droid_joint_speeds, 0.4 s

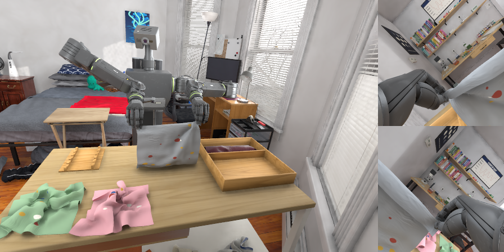R joints 127 26 -126 121 39 -69 114, 561 -65 207, 48 -1 -88, 88 0 48, 0, tips 13 34 103, 18 44 105, 6 47 105, -11 39 102, -23 41 92. L joints 94 57 -86 127 32 -74 78, 561 178 224, 49 0 -87, -87 0 -49, 0, tips 15 -35 104, 18 -45 106, 8 -46 105, -11 -39 102, -23 -40 92. Torso joints 632. Base. Camera 1273 -71 499, -89 26 -37, 25 96 8

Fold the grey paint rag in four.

[-0.14, -0.07, -0.02, -0.34, 0.20, 0.25, -0.22, 1.00, 0.000, 0.000, 0.000, 0.000, 0.000, 0.000, 0.000, 0.000, 0.000, 0.000, 0.000, 0.000, 0.000, 0.000, 0.000, -0.05, -0.13, -0.05, -0.34, 0.17, 0.15, -0.14, 0.99, 0.000, 0.000, 0.000, 0.000, 0.000, 0.000, 0.000, 0.000, 0.000, 0.000, 0.000, 0.000, 0.000, 0.000, 0.000, 0.002, 0.000, 0.000, 0.000]
